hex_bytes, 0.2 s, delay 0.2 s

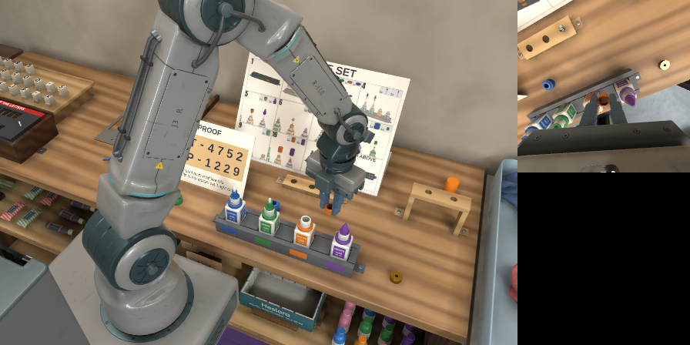R 151 699 647, 1 100 1, 73 -1 -68, 19. Base. Camera 832, 0 68 73, 100 0 0

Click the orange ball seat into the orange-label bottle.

79B7C782F800800800E09800800800
